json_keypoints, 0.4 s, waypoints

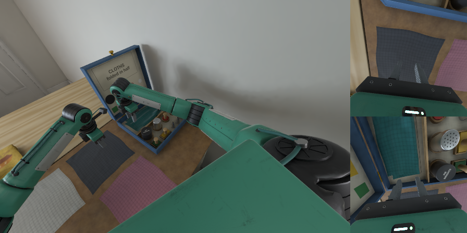R 674 -92 879, 1 0 -100, -93 -37 -1, 38. L 601 91 877, 1 0 -100, -93 -36 -1, 36. Base. Head -31 49. Camera 123 -41 1458, 56 -34 -75, -52 -85 0
{"right": {"points": [673.4, -92.1, 998.6, 701.0, -81.3, 878.8, 647.1, -102.8, 878.4]}, "left": {"points": [598.9, 91.5, 997.1, 574.5, 81.3, 876.7, 626.7, 101.5, 877.5]}, "base": [0.0, 0.0, 0.000], "head": [-0.548, 0.848]}

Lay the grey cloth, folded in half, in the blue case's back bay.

{"right": {"points": [627.0, 31.8, 974.6, 654.4, 42.9, 854.8, 600.5, 21.4, 854.5]}, "left": {"points": [555.4, 208.7, 971.6, 529.3, 197.9, 851.3, 584.3, 219.3, 851.9]}, "base": [0.1, 0.0, 0.000]}
